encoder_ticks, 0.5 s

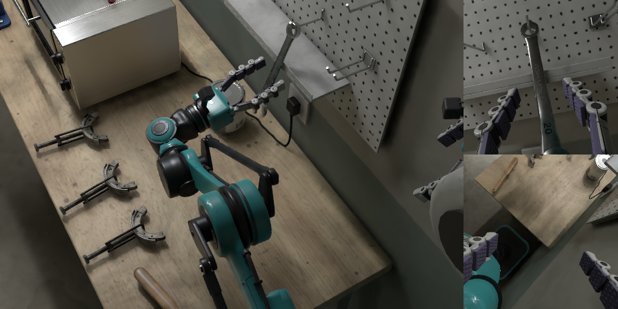R joints 24 -42 80 22 76 122, 299 -197 517, 37 23 -90, 52 -85 0, 116. L joints -6 71 129 103 84 -91, 716 -146 392, 0 -98 22, -100 0 0, 67. Torso joints 383. Camera -60 392 1349, 52 -30 -80, -50 -87 0
2320,1575,2963,2294,2908,3435,116,1977,2857,3516,3217,3005,1008,67,383

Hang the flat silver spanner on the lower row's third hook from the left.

2318,1575,2963,2294,2908,3436,116,2007,2852,3521,3217,3034,1015,71,383
